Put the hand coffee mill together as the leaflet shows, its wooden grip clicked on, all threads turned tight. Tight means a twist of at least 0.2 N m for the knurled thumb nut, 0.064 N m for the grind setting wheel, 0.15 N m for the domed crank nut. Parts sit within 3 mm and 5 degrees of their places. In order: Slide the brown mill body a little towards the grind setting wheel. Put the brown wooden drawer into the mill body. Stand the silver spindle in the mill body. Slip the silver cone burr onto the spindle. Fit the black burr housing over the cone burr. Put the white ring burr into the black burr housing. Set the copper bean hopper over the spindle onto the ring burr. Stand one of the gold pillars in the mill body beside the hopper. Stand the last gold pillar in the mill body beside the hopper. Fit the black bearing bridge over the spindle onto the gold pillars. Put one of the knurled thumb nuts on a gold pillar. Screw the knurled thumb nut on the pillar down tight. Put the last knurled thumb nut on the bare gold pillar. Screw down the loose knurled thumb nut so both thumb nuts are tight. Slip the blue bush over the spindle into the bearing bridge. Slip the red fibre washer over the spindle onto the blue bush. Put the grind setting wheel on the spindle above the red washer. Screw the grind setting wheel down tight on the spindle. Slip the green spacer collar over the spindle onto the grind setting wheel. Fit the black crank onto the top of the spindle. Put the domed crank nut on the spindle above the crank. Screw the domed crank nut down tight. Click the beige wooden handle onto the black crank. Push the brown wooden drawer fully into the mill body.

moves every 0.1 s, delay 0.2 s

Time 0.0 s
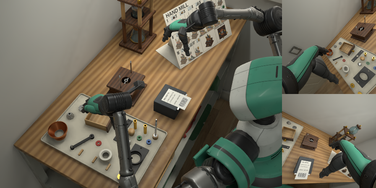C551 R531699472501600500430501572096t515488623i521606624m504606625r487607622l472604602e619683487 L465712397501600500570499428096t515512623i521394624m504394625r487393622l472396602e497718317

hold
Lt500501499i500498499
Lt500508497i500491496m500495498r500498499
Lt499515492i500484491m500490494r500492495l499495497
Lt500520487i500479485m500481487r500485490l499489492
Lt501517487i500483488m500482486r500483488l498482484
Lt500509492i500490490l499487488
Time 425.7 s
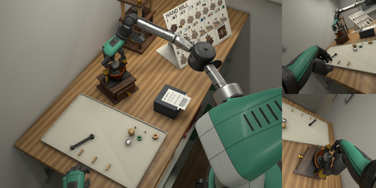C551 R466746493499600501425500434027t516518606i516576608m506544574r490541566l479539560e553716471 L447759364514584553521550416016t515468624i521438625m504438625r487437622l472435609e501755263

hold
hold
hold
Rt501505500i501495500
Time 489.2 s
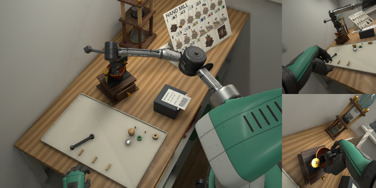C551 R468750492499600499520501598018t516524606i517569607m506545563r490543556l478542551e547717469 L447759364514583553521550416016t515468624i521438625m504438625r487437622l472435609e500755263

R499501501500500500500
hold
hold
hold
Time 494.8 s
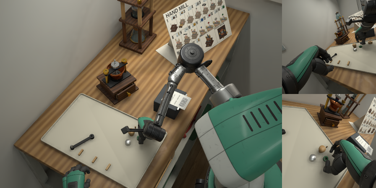C551 R495782420483599499495500600018t517524607i517570608m506544574r490540566l479539560e544710464 L447759364514584553521550416016t515468624i521438625m504438625r487437622l472435609e500755263

R500509500
hold
hold
Rt500503500i500497500
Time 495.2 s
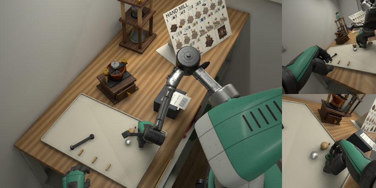C551 R495787420483599499495500600018t517524607i517570608m506544574r490540566l479539560e542713464 L447759364514584553521550416016t515468624i521438625m504438625r487437622l472435609e500755263

Rt501505500i501495500
Ri501495500
Ri501495500
Rt500502500i500495500
Ri500495500
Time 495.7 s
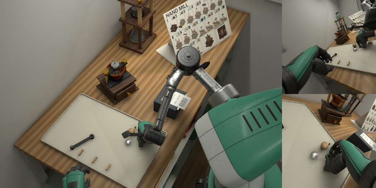C551 R495787420483599499495500600010t518529607i518564608m506544574r490540566l479539560e542713464 L447759364514584553521550416016t515468624i521438625m504438625r487437622l472435609e500755263

Ri500497500
Rt500500499i500498499r500500499
Rt500502498i500497498m500500497r500500497l500501498
Rl501500497
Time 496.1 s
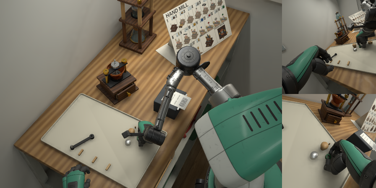C551 R495787420483599499495500600009t517529607i518562608m506544574r490540566l479539560e542713464 L447759364514584553521550416016t515468624i521438625m504438625r487437622l472435609e500755263

Rt501504499i501495499m500500497r500500497l501500497
Rt501505498i501495498m500500497r500500497l500500498
Ri501494497m500500497l500500498
R500499500t500505498i501493497m500500497r500500497l500500498
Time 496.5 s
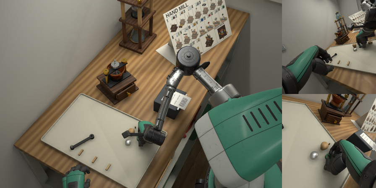C551 R495787420483599499495500600008t518530607i518562608m506544570r491540562l479539556e542713464 L447759364514584553521550416016t515468624i521438625m504438625r487437622l472435609e500755263

R500490500
R500478501t500506497m500500497r499500497l501501498e506488501
R498463506500499500500e514483504
R495454514501497500500m500500497r500501498l500501498e522482509
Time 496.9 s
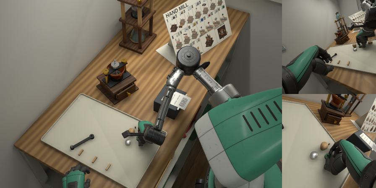C551 R495784420483599499495500600007t518530607i518561608m506544567r491540560l479539554e544711464 L447759364514584553521550416016t515468624i521438625m504438625r487437622l472435609e500755263

R490456527501494500500
R485464539500492500500m500501498r500501498l500501498
R483470547500491499500
R482471548501490500500
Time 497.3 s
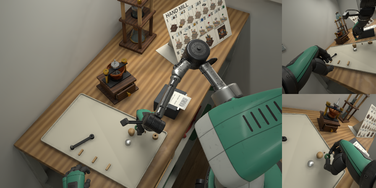C551 R492767428483599498489500599007t518530607i518561609m506544564r490541558l479540552e555706470 L447759364514583553521550416016t515468624i521438625m504438625r487437622l472435609e500755263

R482471547501490500500r499502499l500501499
R482472547501490500500e526504509
R482472547501490500500e523502507
R482471547501490500500
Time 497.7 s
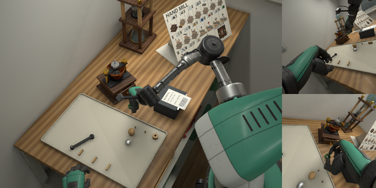C551 R485756447484599496476500597008t518531607i518561609m506545563r490542556l478542551e568709475 L447759364514584553521550416016t515468624i521438625m504438625r487437622l472435609e500755263

R483471547500490500500
R482472547500490500500
R482472547501490500500
R482473546501490500500
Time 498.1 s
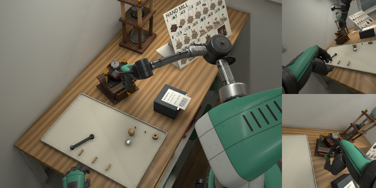C551 R477743469485599493460501592008t518531607i518561609m506545563r490543556l478542550e573710477 L447759364514584553521550416016t515468624i521438625m504438625r487437622l472435609e500755263

R482474546501489500500
R482479543501490500500e492493496
R486493532501493501500
R492507518500496501500
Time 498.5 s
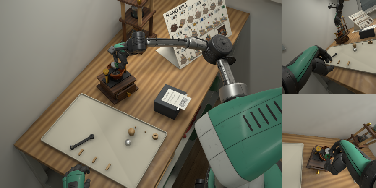C551 R470733488487599491447501585008t518531607i518561609m506545563r490543556l478542550e571708476 L447759364514584553521550416016t515468624i521438625m504438625r487437622l472435609e500755263

R497512507
R499509501
R499504499
hold
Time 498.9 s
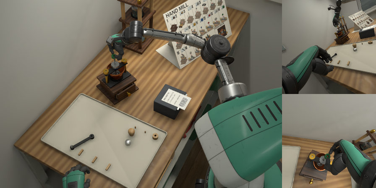C551 R468735493487599490444501583008t518531607i518562609m506545563r490543556l478542550e571709476 L447759364514584553521550416016t515468624i521438625m504438625r487437622l472435609e500755263

hold
hold
Rt499505497i502492496m500500499
R502502500501500500500
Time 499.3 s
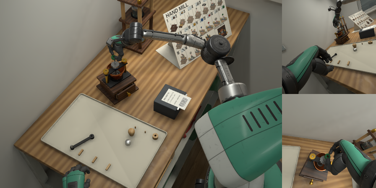C551 R468736493487599490444500583008t518531607i518561609m506545563r490543556l478542550e571709476 L447759364514584553521550416016t515468624i521438625m504438625r487437622l472435609e500755263

R503504501
R502505501501500499500
R501505501
R501506500
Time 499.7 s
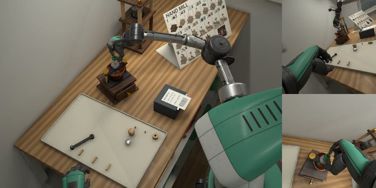C551 R468738493487599492444500583008t517531607i519562609m506545562r490543556l478542550e571710477 L447759364514584553521550416016t515468624i521438625m504438625r487437622l472435609e500755263

R501506500
hold
hold
hold
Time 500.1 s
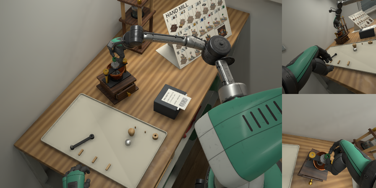C551 R468740493487599492444500583008t517531607i519562609m506545562r490543556l478542550e572711477 L447759364514584553521550416016t515468624i521438625m504438625r487437622l472435609e500755263

R500504500
R500509500
R500513500
R500511500
R500507500
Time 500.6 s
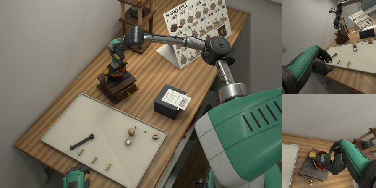C551 R468742493487599492444500583008t517531607i519562609m506545562r490543556l478542550e572712477 L447759364514584553521550416016t515468624i521438625m504438625r487437622l472435609e500755263

hold
hold
hold
R500500500
